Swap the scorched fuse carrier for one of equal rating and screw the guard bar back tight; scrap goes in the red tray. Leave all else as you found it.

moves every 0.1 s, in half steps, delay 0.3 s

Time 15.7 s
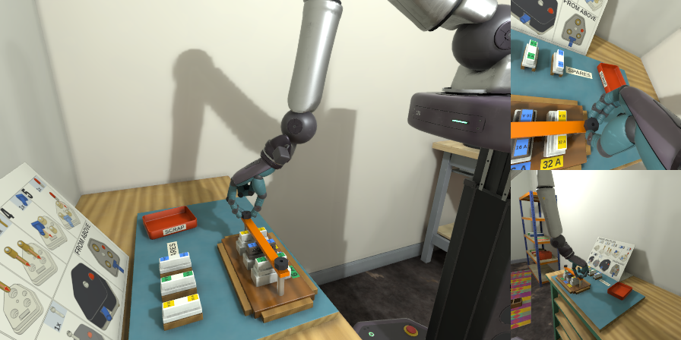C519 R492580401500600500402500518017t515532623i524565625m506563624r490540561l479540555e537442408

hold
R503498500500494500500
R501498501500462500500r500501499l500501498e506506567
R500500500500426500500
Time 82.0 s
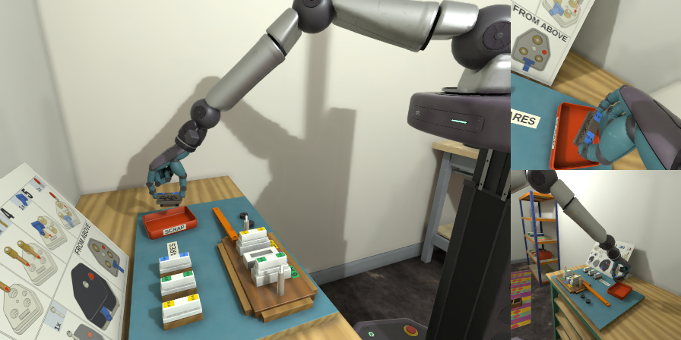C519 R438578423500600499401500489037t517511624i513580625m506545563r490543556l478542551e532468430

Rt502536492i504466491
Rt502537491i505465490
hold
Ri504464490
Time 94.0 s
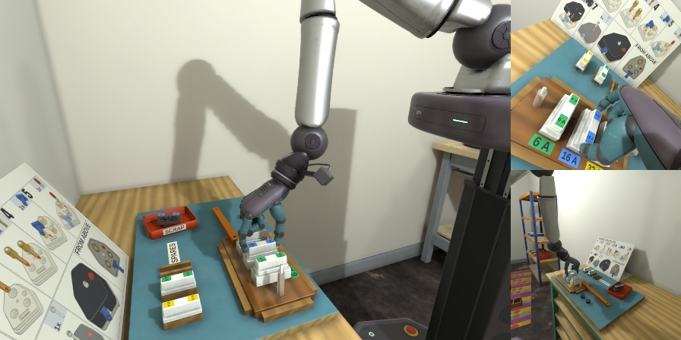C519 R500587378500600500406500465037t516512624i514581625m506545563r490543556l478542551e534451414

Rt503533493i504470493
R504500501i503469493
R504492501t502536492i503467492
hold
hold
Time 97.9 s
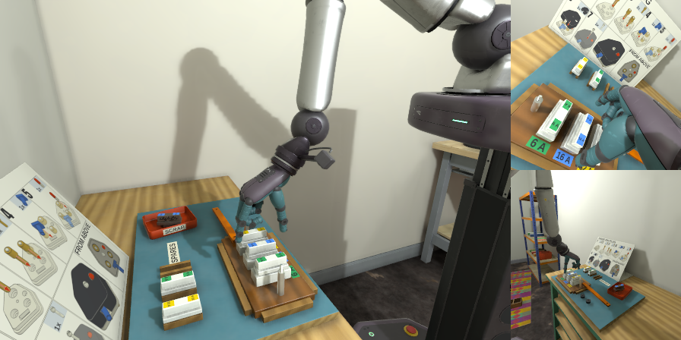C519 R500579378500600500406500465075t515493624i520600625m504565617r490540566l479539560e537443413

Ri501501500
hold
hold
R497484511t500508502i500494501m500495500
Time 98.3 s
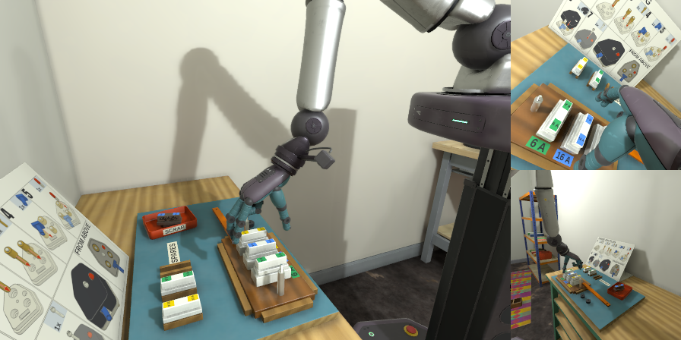C519 R500579378500600500406500465096t515488623i523605624m506605626r490540566l479539560e537443413

R487470527t500518502i500485501m500488500
R468468556497500500500i500486501m500488500
R451474587496500499500t500512500i500488500m500488500
R436486610494500497500t500509499i500489500m500488500
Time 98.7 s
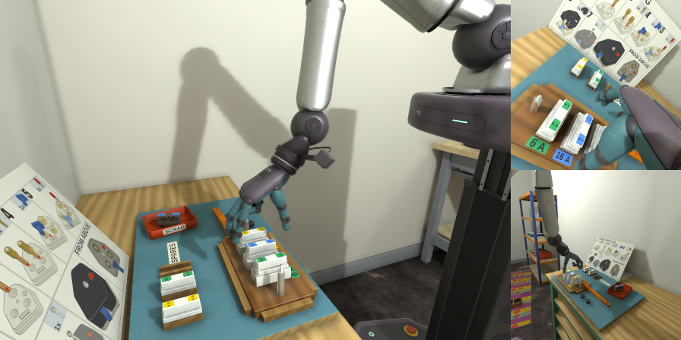C519 R500578379501600500406500465096t515492624i524602625m506603625r490540566l479539560e538443414

R431494624494500497500t500511500i500489500m500488500
R429502625493502499500t500513500i500489500m500488500
R431512624t500511500i500488500m500488500
R441540608494502500500t500509500i500489500m500488500
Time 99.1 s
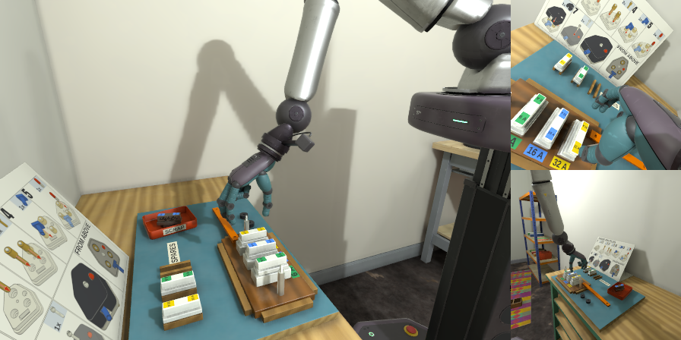C519 R492575391502600498406501465062t515509624i524585626m506587625r490540566l479539560e542441425

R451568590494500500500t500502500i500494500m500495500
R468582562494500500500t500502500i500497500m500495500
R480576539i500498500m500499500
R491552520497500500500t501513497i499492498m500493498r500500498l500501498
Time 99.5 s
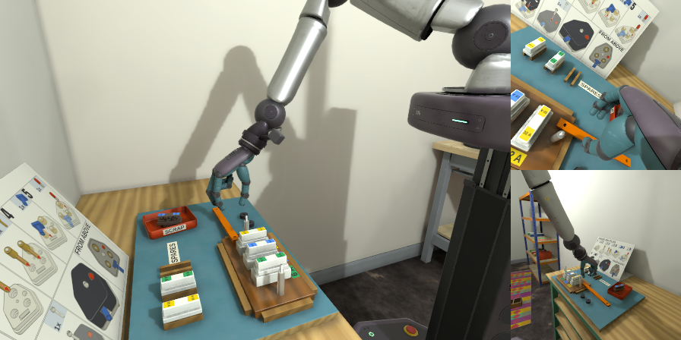C519 R482578409502600495406500466035t515522625i524571626m506572625r490540566l479539560e547450446

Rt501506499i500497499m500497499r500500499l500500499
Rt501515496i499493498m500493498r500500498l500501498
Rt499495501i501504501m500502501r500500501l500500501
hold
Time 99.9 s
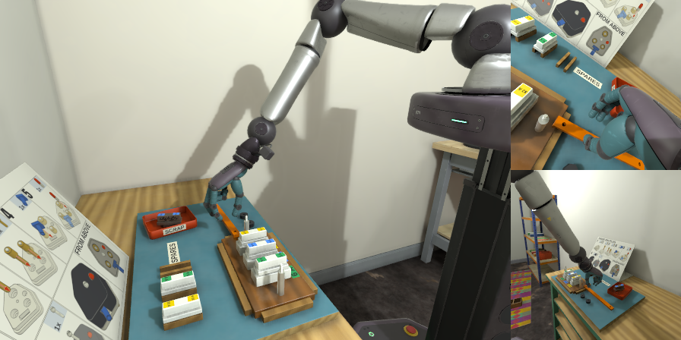C519 R478589416503600492406500466023t515528623i523565625m506568624r490540565l478539559e548466457

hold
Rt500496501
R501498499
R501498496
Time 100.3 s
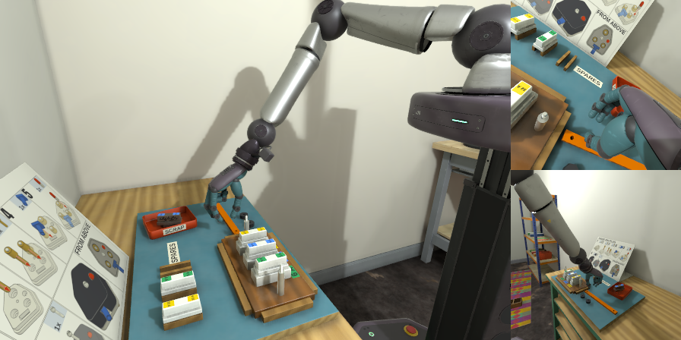C519 R478590416503600492406500466027t515526624i524568625m506568625r490540566l478539559e548468457

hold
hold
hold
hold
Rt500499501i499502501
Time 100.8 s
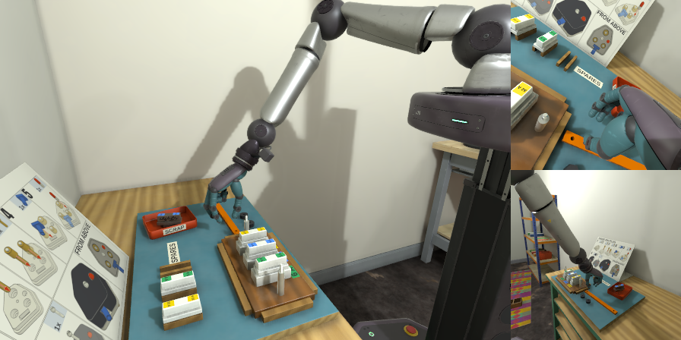C519 R478590416503600492406500466029t515525624i524568625m506569625r490540566l478539559e548468457

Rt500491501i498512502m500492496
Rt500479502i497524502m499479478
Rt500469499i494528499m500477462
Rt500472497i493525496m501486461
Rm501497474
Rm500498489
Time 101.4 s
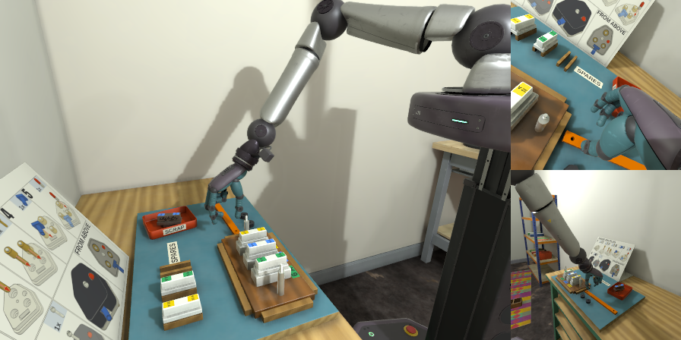C519 R478590416503600492406500466043t515511626i522586628m504553611r490540566l478539559e548468457

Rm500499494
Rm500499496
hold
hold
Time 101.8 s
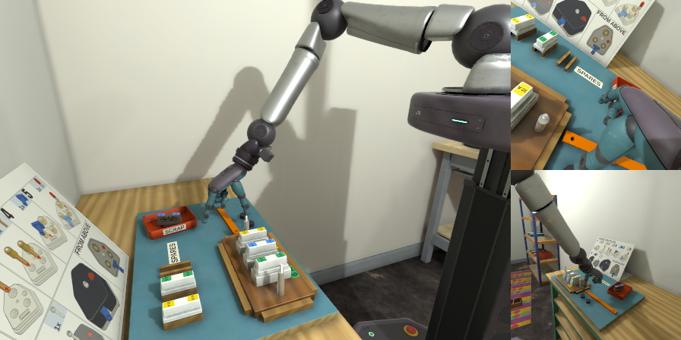C519 R478590416503600492406500466071t515489623i515605624m506544578r490540566l478539559e548468457

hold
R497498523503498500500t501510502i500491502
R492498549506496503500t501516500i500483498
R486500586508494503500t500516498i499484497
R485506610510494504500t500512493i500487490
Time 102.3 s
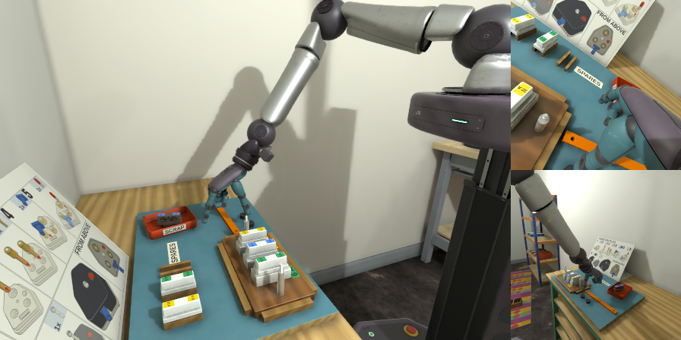C519 R478590416503600492406500466071t515488623i515605624m506544574r490540566l478539559e548468457

R485518604510492504500t500511486i501488485
R489530580510494504500t501510485i502489487
R494528545507494504500t501511489i501491492
R498518521t501512495i501491498
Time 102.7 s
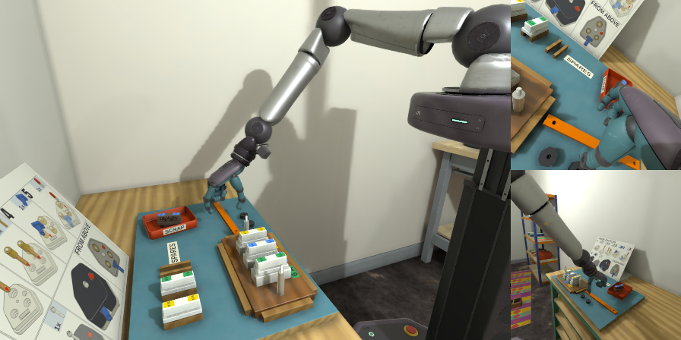C519 R476590428502600496407500463041t515508620i515584618m506544574r490540566l478539559e553471463

Ri500495500
Rt500503499i500496500
Rt500499500
Rt500499500i500499500
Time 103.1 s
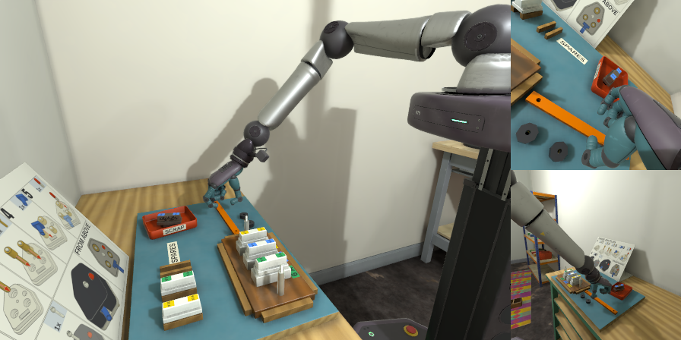C519 R474594436500600500408500460020t517522607i517571608m506544574r490540566l478539559e557479468

hold
Rt500503499i501495499m500500499r500500499l501500499
Rt500502500i500499500m501500500r500500501l501500500
hold
R501502499m500500501r500500501
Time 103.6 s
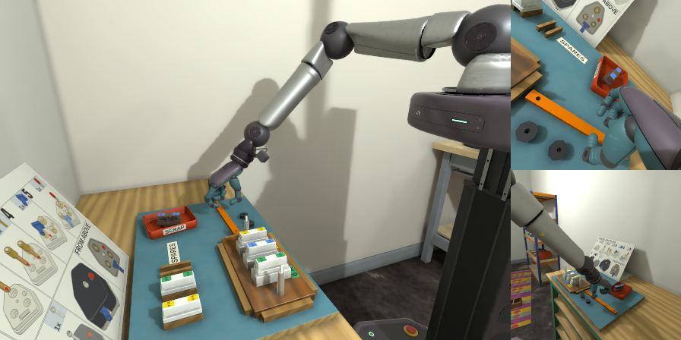C519 R474594437500600500408500460018t517523606i517569608m506543574r490540566l478539559e557480468

R500520500i500501500
R499538499i500501500
R499548499
R500546500
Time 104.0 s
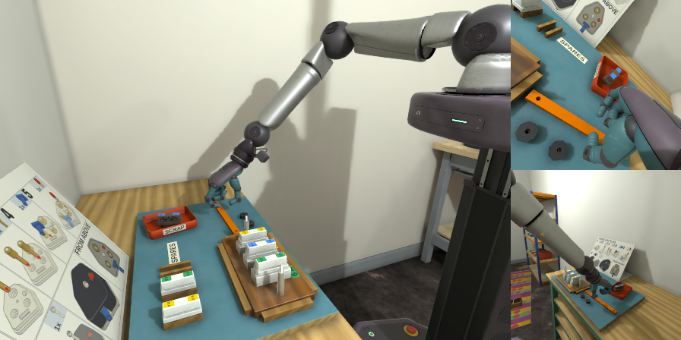C519 R474595437500600500408500460015t517525606i517567608m507543574r490540566l479539559e557480468

R501532499
hold
hold
hold
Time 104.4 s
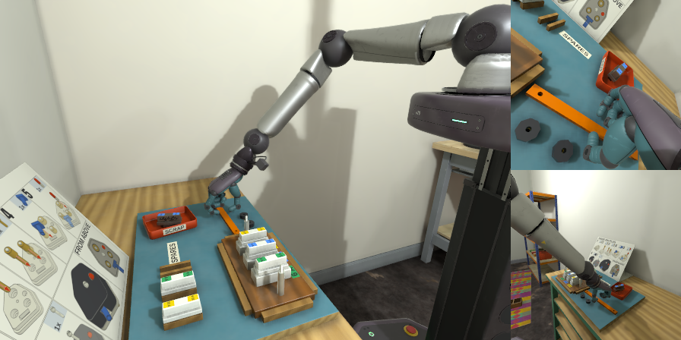C519 R474601437500600500408500460015t517526606i517568608m506543575r490540566l479539559e557486468

hold
Rt501506500i501494500
Rt501505500i500499500
Rt501504498i501496498m500500498r500500498l500500499
Rt500507500i500495500m500500499r500500499l500499500
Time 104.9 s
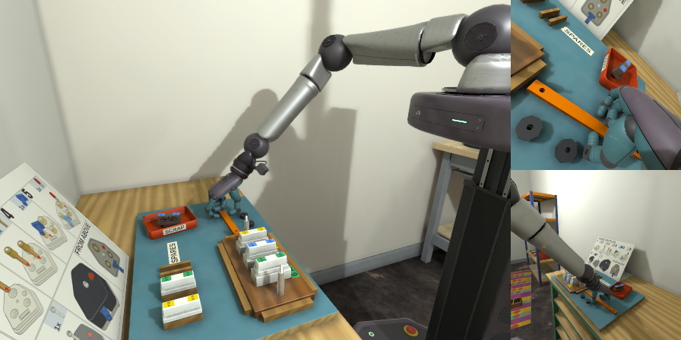C519 R474603437500600500408500460015t517526606i517568608m506543575r490540566l479539559e557488468

Rt500501500i500495500m500501500
Rt500501501i500496501m500500501r500500501l500500501
Rt500498499i500498499l500501500
R503502500t501503497i501496497m500500497r500501498l500501498
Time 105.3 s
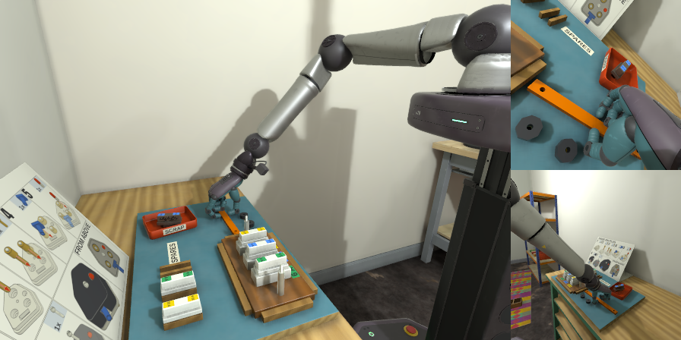C519 R474603437500600500408500460007t518531606i518564607m506543573r490540565l479539559e557488468

R503504500t501507496i502493496m500500497r500500497
R503504500i501494497m500500497l501500497
R501504499t500509497i501491497m500500497r500500497
R501506499m500500497r500500497l501501498
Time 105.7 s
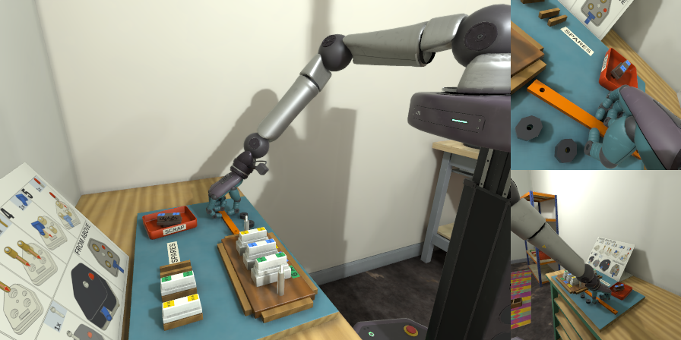C519 R474603437500600500408500460006t518531606i518561607m506543573r490540566l479539559e557488468

Rm500500497l500500498
R501504499i502491496m500500497r500500497l500500498
hold
Rm500500497r500500497l500501498
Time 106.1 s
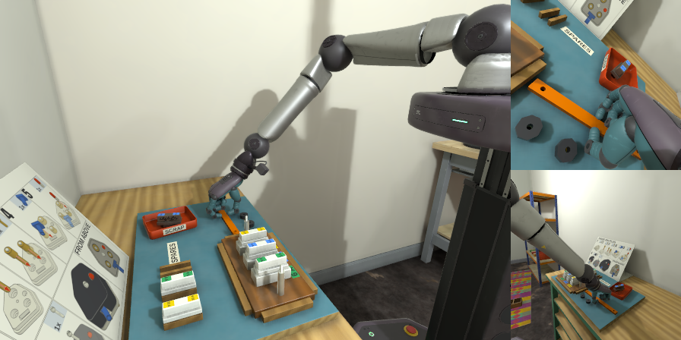C519 R474603437499600500408500460006t518532606i518562607m506544568r491540561l479540555e557488468

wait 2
R501486499m500501498r499501499l500501498
R501472499
R501446499500502500500
R504422499500504500500r500501499
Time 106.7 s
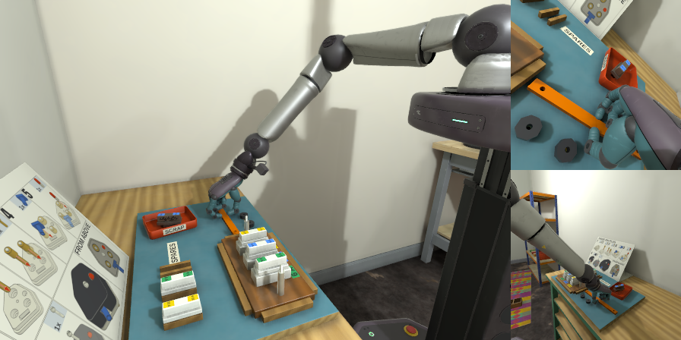C519 R474603437499600500408500460006t518532606i519561607m506544564r491540558l479541553e557488468

R503404500500506500500
R503398497499506499500
R501408499500506497500t501509496r500502499
R503424497
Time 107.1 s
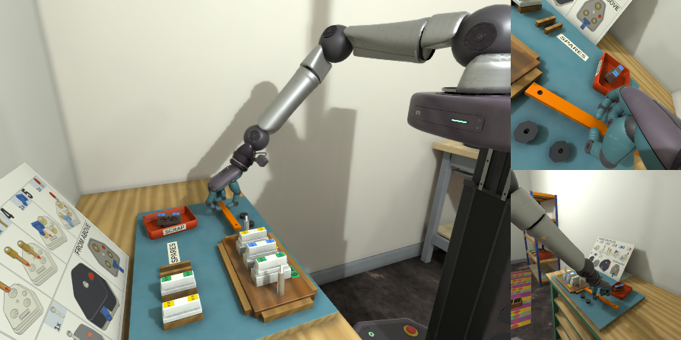C519 R474595437500600500408500461006t518532606i519561608m506545563r490541557l478542551e557482468

R501450499
R501472499500502500500
hold
hold
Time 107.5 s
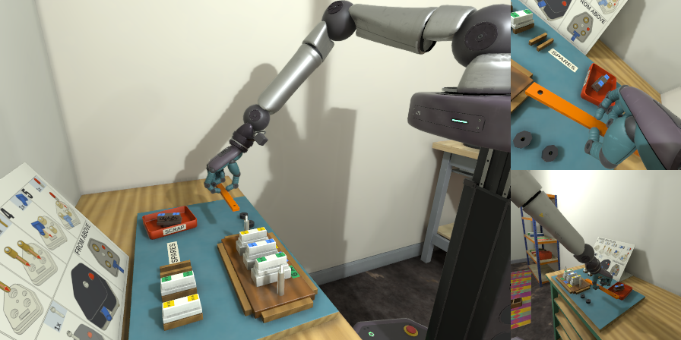C519 R474582437501600500407501464006t518532606i519561608m506545563r490543556l478542551e557467466

hold
hold
R510492482497502497500
R519488459496504496500
R532486430494504494500
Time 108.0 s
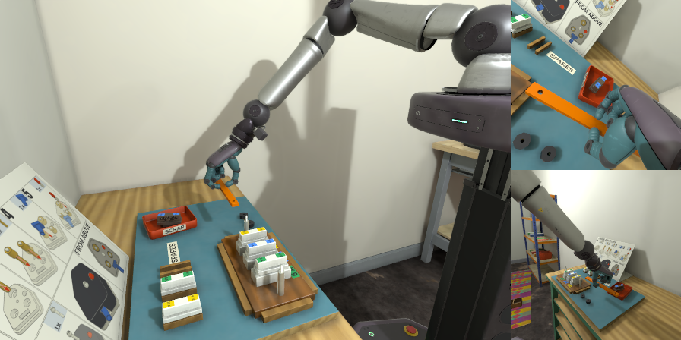C519 R474580437501600500406501465006t518532606i519561608m506545563r490543556l478542551e558464465

R544486404494504494500
R551492389
R557496378497502497500
R558500373
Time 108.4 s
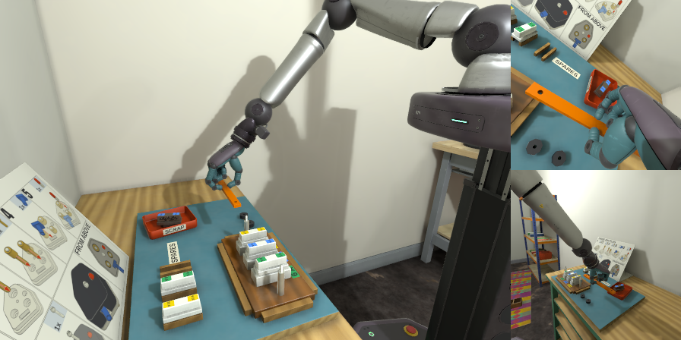C519 R477578430503600498406502466006t518532606i519561608m506545563r490543556l478542551e556461463

R561500371
R561502371
R561502373
R558506376
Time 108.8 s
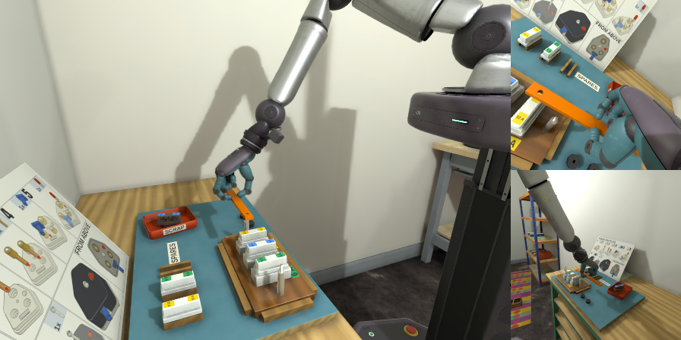C519 R485578411504600496406503467006t518532606i519561608m506545563r490543556l478542551e549451450

R555508382
R549510399
R539510420
R526508449
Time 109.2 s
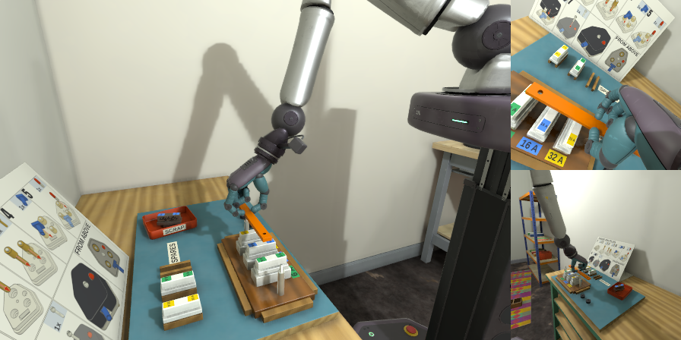C519 R494579392504600496406503467006t518532606i519561608m506545563r490543556l478542551e541445430

hold
hold
hold
hold
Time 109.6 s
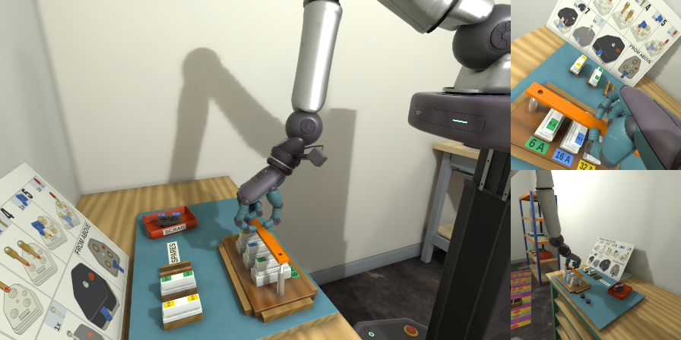C519 R500580379504600496406503467006t518532606i519561608m506545563r490543556l478542551e537444415

hold
R503502500
R503508500501500499500
R503512500
R501514501
R501514501
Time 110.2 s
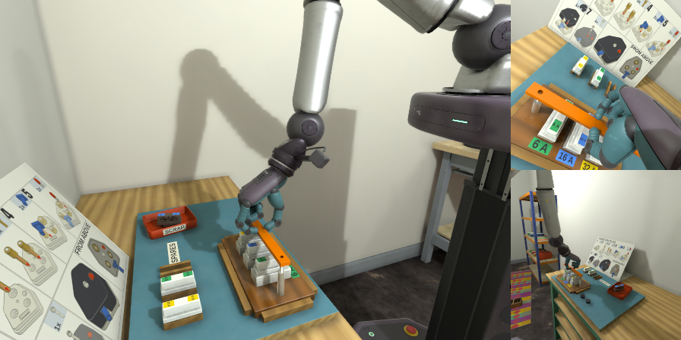C519 R500581378504600496406503467006t518532606i519561608m506545563r490543556l478542551e537444414

R501514501
R501514501
R501516501
R501516501
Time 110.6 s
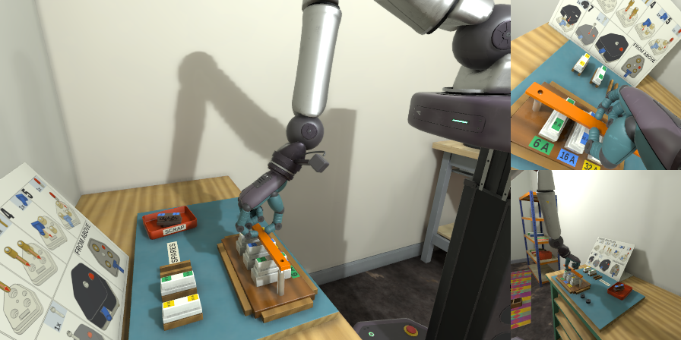C519 R500583378505600497406504467006t518532606i519561608m506545563r490543556l478542551e536446413

hold
R503506500
hold
hold
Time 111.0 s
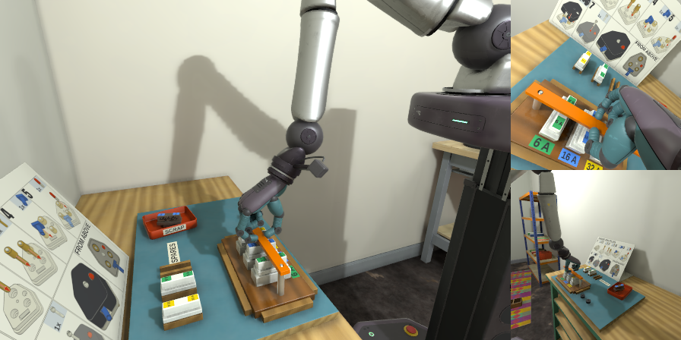C519 R500585379505600497406504467006t518532606i519561608m506545563r490543556l478542551e535448413

Rt502508496i501492496
R501496501t501504498i500496498
Rt500499500i500501500
R501492501t500497501i500503500
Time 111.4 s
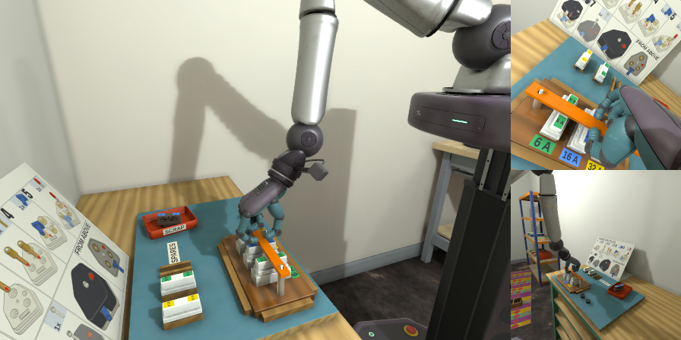C519 R500586379505600497406504467006t518532606i519561608m506545563r490543556l478542551e534449413

R501476501t500495500i500505500
R501458501t499494500i499506500m500499504r500499502l500499502
R503442500m500500506r500498506l500498505
R503438500m500500506r500499504l500499504
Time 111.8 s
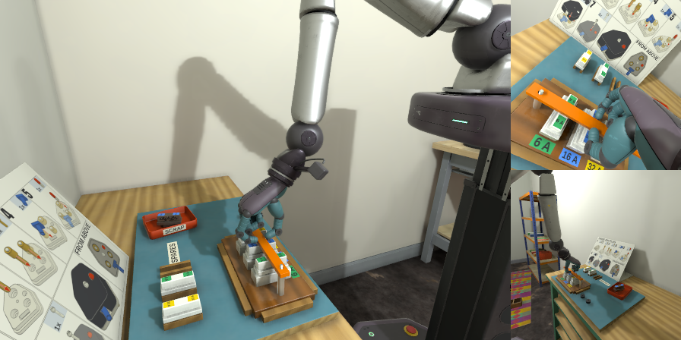C519 R500585379505600497406504467010t518529607i518564608m506545563r490543556l478542551e535448413

R503452500m500500506r500497504l500499502
Rm500499505r500498504l500500502
Rm500499504
hold
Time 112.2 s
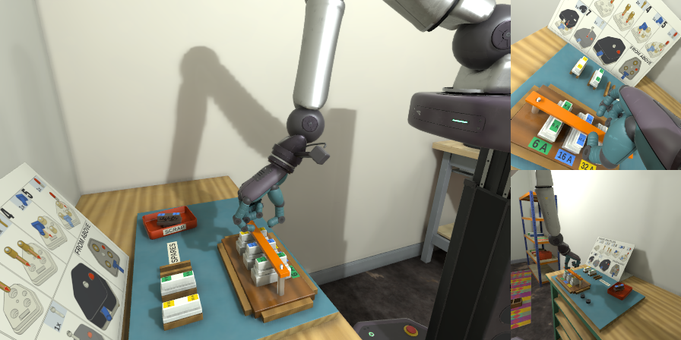C519 R500578378505600497406504467016t517525606i518568608m506544569r490542560l478540555e538442413

Rm500500501r500500502l501500502
hold
Rr500501501
Rr500501501l500500501
hold
R500500503
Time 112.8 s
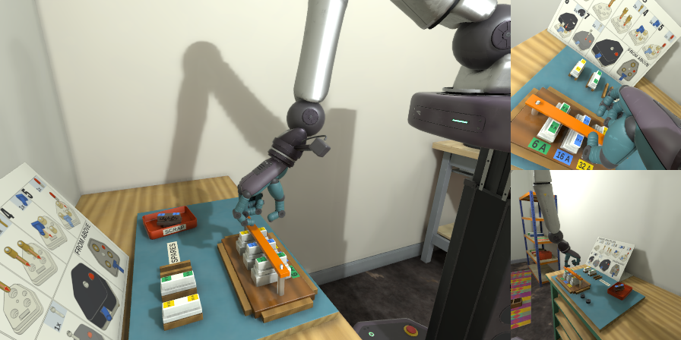C519 R500575378505600497406504467016t517525606i518568608m506543574r490540565l479540558e540439413

Rl500499501
hold
R501498501
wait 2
Rt500500501i499501502m500500501
Rt501494509i499509511m499501512
Rt500481517i501523517m498515535
Rt500470516i503532514m499537547
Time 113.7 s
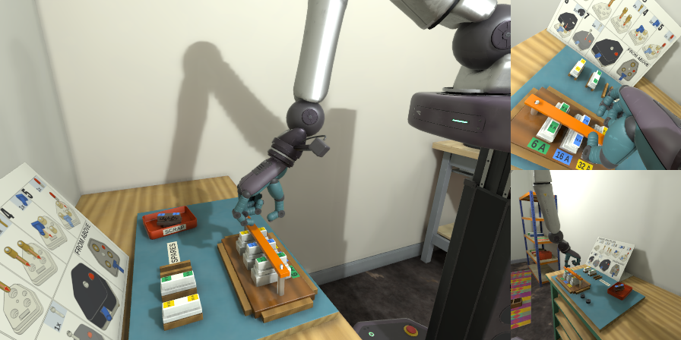C519 R500575379505600497406504467016t517525606i518568608m506543574r490540566l478539560e540439413

Rt498470507i505524505m501558537
Ri506511500m502543518
Rt498491498i504504499m501528502
Rm500512499
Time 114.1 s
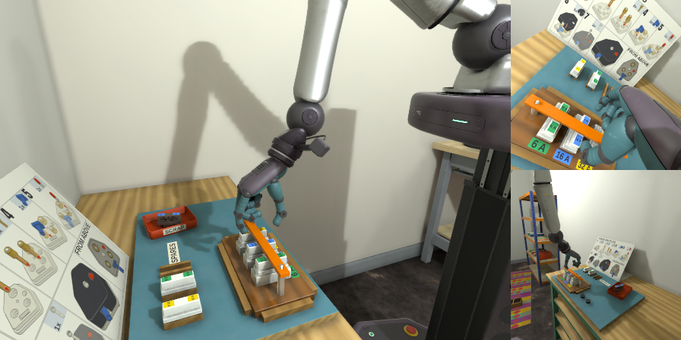C519 R500575379505600497406504467065t517501625i518598626m504566617r490540566l478539560e540439413

Rm500507499
hold
hold
R503484500t500509502i500490501m500490500
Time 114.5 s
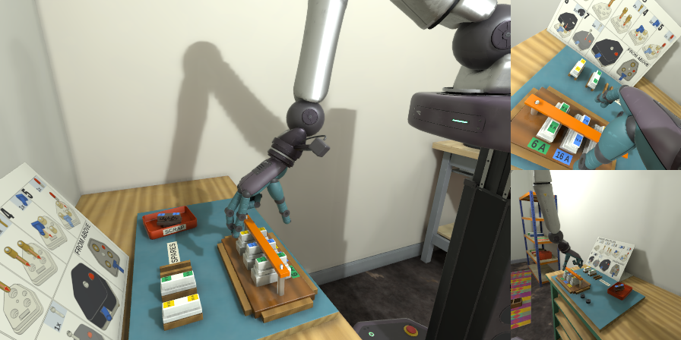C519 R500575379505600497406504467096t515488623i523604625m506603626r490540566l478539560e540439413

R503472503501500501500t500512501i500488501m500488500
R501472516504506507500t500515501i501488500m500488500
R498480535507510510500t500511500i501490500m500488500
R491492568506514509500t500511500i500489500m500488500
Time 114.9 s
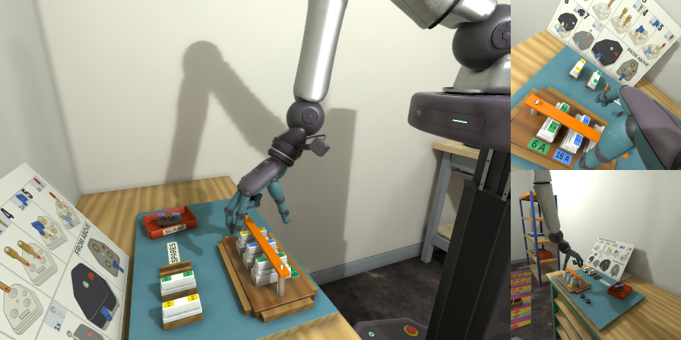C519 R500575379505600497406504467093t515492624i523599626m506601625r490540566l478539560e540439413

R485500599504516504500t500512500i500488500m500488500
R482504624501518501500t500511500i500489500m500488500
R479508636500520500500t500510500i500489500m500489500
R479518636500522500500t500508500i500495500m500495500
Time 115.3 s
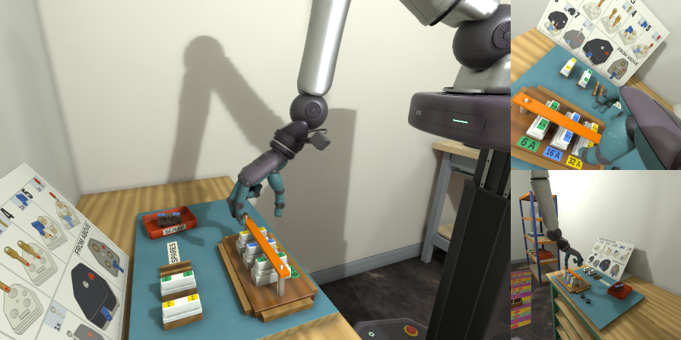C519 R499572384501600500404501472063t515507625i524585626m506585625r490540566l478539560e542435412

R479530633500522500500t500502500i500496500m500496500
R480546626500520500500t500503500
R480560620500518500500t500502499i500496499m500497499
R480570614501516501500t500502500i500499500m500499500e500576586
